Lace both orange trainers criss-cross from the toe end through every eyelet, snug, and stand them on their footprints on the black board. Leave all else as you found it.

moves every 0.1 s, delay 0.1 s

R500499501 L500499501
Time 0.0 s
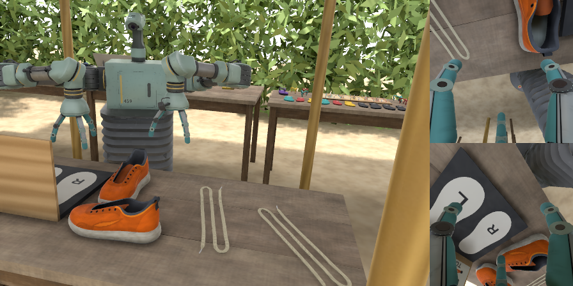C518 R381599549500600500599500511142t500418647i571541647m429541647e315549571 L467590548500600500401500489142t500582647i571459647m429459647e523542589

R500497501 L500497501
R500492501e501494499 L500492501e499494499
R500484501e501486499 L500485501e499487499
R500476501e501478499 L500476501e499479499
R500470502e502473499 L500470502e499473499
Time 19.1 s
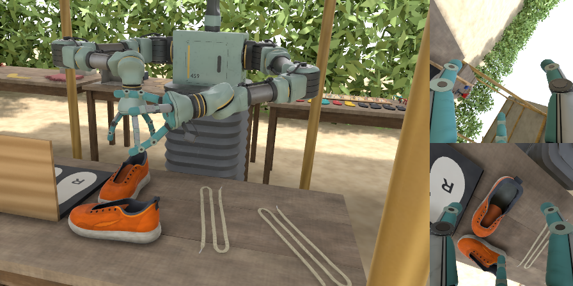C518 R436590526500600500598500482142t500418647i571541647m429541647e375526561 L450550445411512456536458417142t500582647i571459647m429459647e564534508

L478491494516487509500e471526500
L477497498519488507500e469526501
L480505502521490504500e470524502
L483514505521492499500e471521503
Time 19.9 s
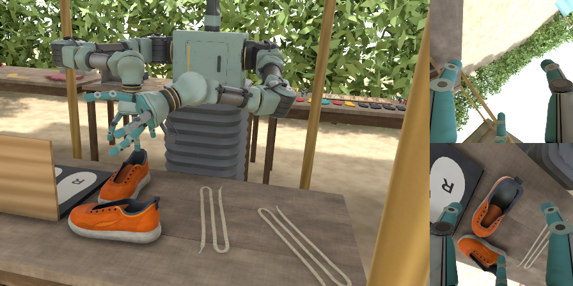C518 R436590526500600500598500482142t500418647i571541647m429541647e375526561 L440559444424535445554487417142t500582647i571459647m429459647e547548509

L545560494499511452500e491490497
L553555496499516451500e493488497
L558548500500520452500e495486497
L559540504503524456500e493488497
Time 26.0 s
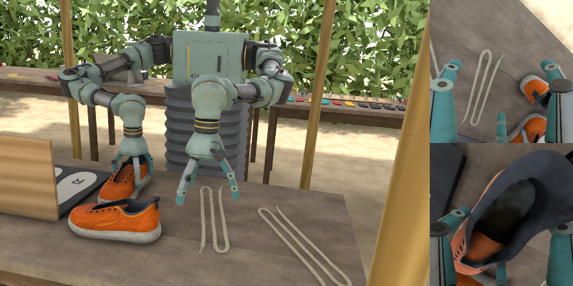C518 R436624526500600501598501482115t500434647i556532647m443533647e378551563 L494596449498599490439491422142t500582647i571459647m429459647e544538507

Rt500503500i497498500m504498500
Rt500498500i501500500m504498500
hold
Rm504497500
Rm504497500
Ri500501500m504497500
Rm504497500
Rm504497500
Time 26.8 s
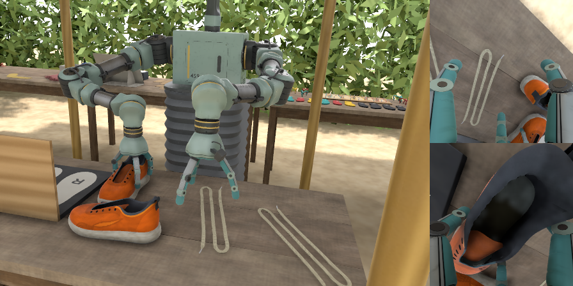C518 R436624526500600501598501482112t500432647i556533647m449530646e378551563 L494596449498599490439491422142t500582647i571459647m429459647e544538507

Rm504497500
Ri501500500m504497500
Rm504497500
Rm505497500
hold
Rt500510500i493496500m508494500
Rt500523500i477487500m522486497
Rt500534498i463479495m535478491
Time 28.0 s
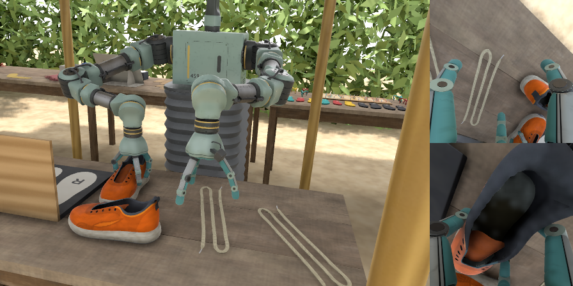C518 R435624526500600501598500482083t500437646i535528646m470529645e378551563 L494596449498599490439491422142t500582647i571459647m429459647e544538507

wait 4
R501497500
hold
hold
hold
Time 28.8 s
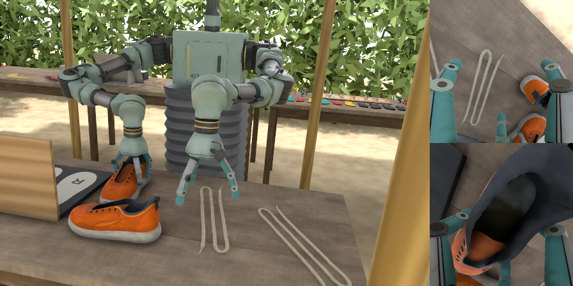C518 R436624526500600501598500482082t500438646i534528646m471529645e378551563 L494596449498599490439491422142t500582647i571459647m429459647e544538507

Rt500536496i479479493m522475490
Rt500532497i483481494m519477492
Rt500530497i485483495m517478493
Rt500528498i487484496m515479494
Rt500527498i489485497m514480495
Rm513480495
Rt500526499i490486498m512481496
R501496501t500525499i491486498m511481496 Lt500496500i496502500m504502500
R505487501 L501501502t500488500i489506500m510506500
R513478501 L501504502t500488500i490506500m510506500
R531478500 L501506502t500490500i491506500m509505500
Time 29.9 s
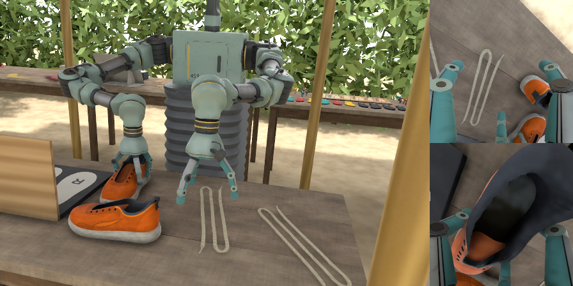C518 R436623526500600501598500482084t500438646i535529646m470530645e378550563 L494596449498599490439491422136t500577647i566462647m434462647e544538507

R549484500i491487498 L501506502t500494500i491506500m509505500
R563492499 L501506501t500495500i490505500m510506500
R569495498 L501506501t500495500i490505500m509506500
R571497499 L501506501t500494500i490505500m510506500
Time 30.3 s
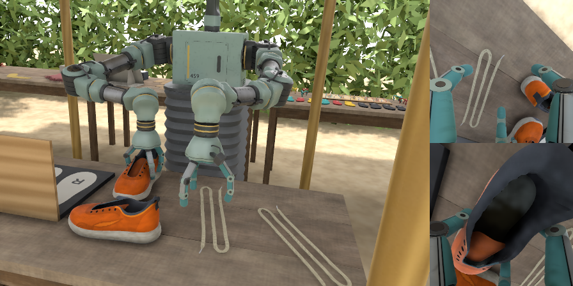C518 R449617525500600501598500482084t500438646i535529646m470530645e386547553 L494599449498599490439491422110t500565647i554469647m446469647e544540508

R570498499e560506468 L501506502t500493500i490506500m510506500
R564501500 L501506502t500492500i490506500m510505500
R554506500500501500500 L500507503t500491500i490506495m510506496
R535510501 L500506503t500491500i490506491m510506491
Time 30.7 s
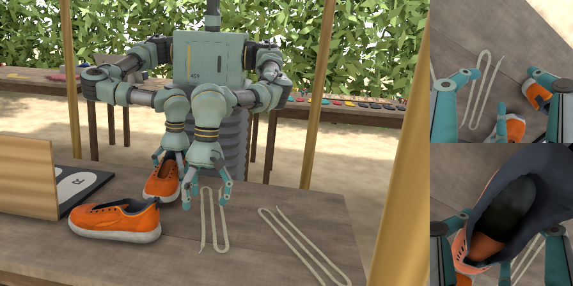C518 R472617523499600501598501482084t500438646i535529646m470530645e406548541 L495601449498599490439491422086t500557647i542476647m458476647e543541508

R518513501 L500506503500499500500t500492500i489507487m511506487
R505513501 L500506502t500489495i490506490m510505490
R501510501499500499500 L499506502t500488491i491505494m510505494
R500505501 L499506502t500489489i491505498m509505498
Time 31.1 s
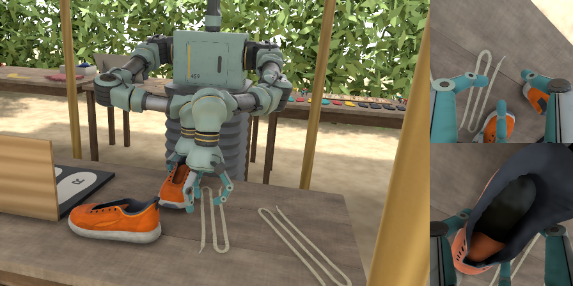C518 R482622523499600501598501481084t500438646i535529646m470530645e415552539 L495604449497599490439491421056t500545646i527484634m472484635e543543508

L500506502t500488490i489506499m510506499
L500506502t500490494i491505500m510506500
L500506502t500493497i496502500m504503500
L500506502t500495499i497502500m504502500
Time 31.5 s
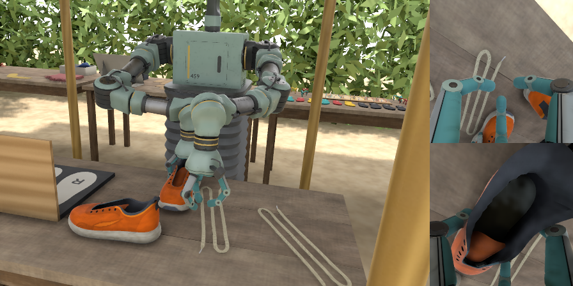C518 R482624523500600500598500481084t500438646i535529646m470530645e415553540 L494607449498599490439491421029t500529633i516491632m483490633e542544508

L500507502t500495500m502501500
L500506502t500496500
L500506502t500494500
L500506502t500494500
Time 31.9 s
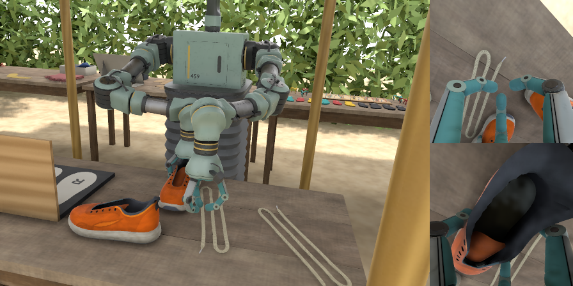C518 R482624523500600500598500481084t500438646i535529646m470530645e415553540 L494610449498599490439491421020t500523632i514492632m487492633e542546509

L500506502t500495500
L500506502t500499500i499501500m501501499
L500506502499499500500t500498498i495503497m505503497
L501506502t500499499i499501499m502501499
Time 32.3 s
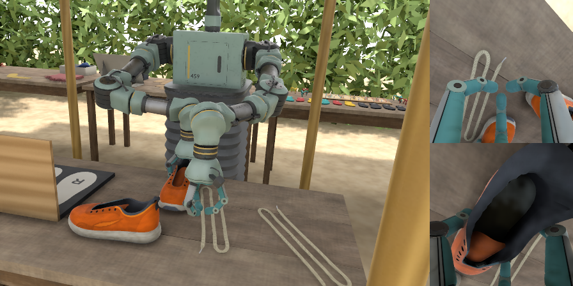C518 R482624523500600500598500481084t500438646i535529646m470530645e415553540 L494612449498599490439491421015t500517632i513493632m487492633e541547509

L501506503t500496499i496502498m504502498
L501506502t500499502i502498502m497499502
L500506502
L500506502t500501501
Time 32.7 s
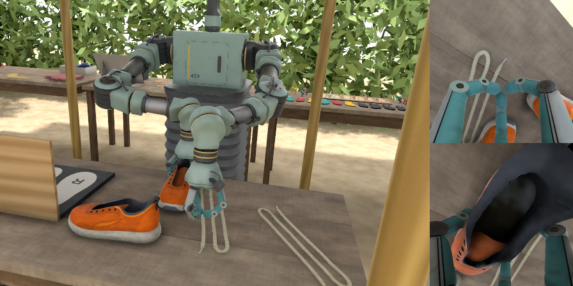C518 R482624523500600500598500481084t500438646i535529646m470530645e415553540 L494615449498599490440490421009t500514632i510494631m490494631e541548510

L500506502
L500506503i501500500
L500506503
L500506503
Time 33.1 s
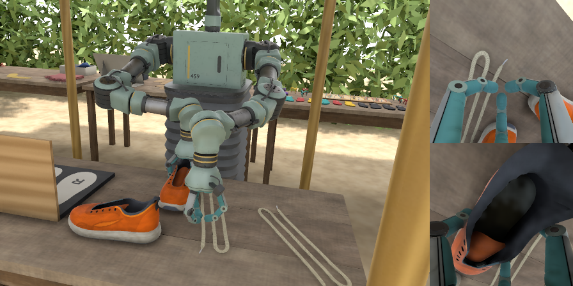C518 R482624523500600500598500481084t500438646i535529646m470530645e415553540 L494618449498599490440490421013t500515633i512492633m487493633e540550510

L500506502
L500506502
L500506502
hold
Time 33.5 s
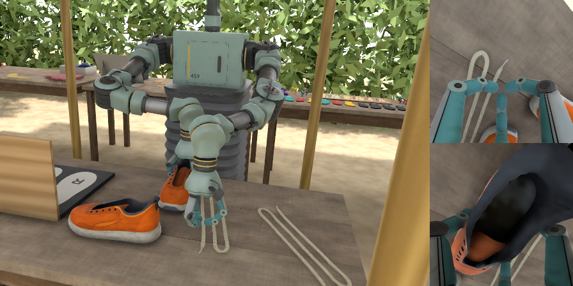C518 R482624523500600500598500481084t500438646i535529646m470530645e415553540 L494620449498599490440490421014t500515633i513493633m487493633e539551511

hold
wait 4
R499499502 L500498503
hold
hold
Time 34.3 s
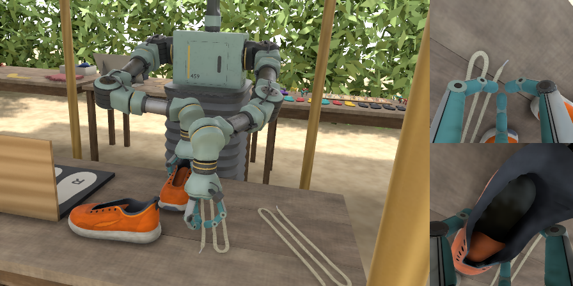C518 R482624523500600500598500481084t500438646i535529646m470530645e415553540 L494622449498599490440490421014t500515633i513493633m487493633e539552511

hold
R500499501t500524499i492488498m511484496
Rt500514503i501494502m502490502
Rt500495504i520505504m480502506
Rt500482501i529511501m467511503
Rt500482499i533514497m462515498 L500498502
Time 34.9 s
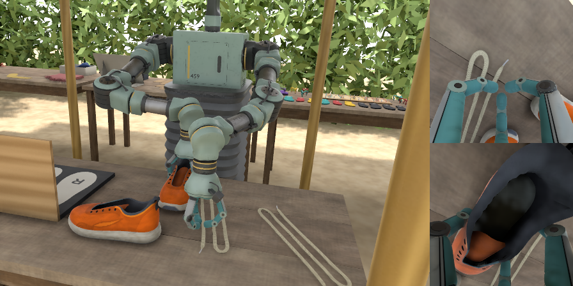C518 R482623523500600500598500481089t500436648i539530649m468530648e414553540 L494622449498599489440490421014t500515633i513493633m487493633e539552511

Rt500487497i521508495m467510492
Ri510502497m485503496
Rm496499499
Rm502498501
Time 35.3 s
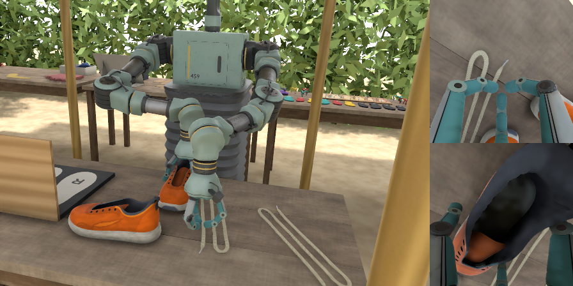C518 R482624523500600500598500481142t500418647i571541646m427543645e415554540 L494622449498599490440490421014t500515633i513493633m487493633e539552511

hold
Ri500500501
Rt500501501
hold
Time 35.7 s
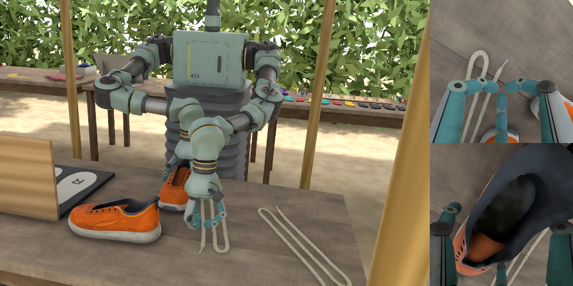C518 R482624523500600500598500481142t500417646i572541646m429541646e415554540 L494622449498599490440490421014t500515633i513493633m487493633e539552511

Ri499500500
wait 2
R500481501
R500463501
R500448501
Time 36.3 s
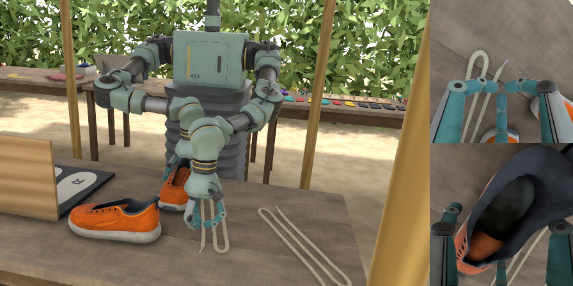C518 R482621523500600500598500481142t500418647i571541647m429541646e415553539 L494622449498599490440490421014t500515633i513493633m487493633e539552511

R499444501
R499444501e497459493
R499447501
R500462501
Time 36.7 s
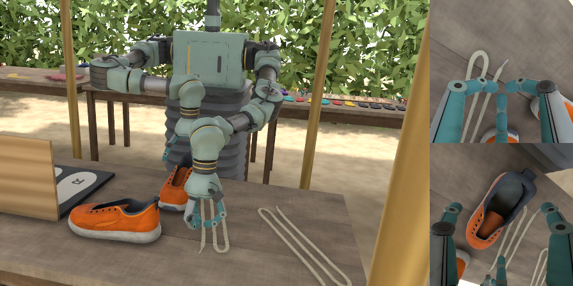C518 R481603523500600500598500481142t500418647i571541647m429541646e413538536 L494622449498599490440490421014t500515633i513493633m487493633e539552511

hold
hold
hold
hold
L505498499494512499500
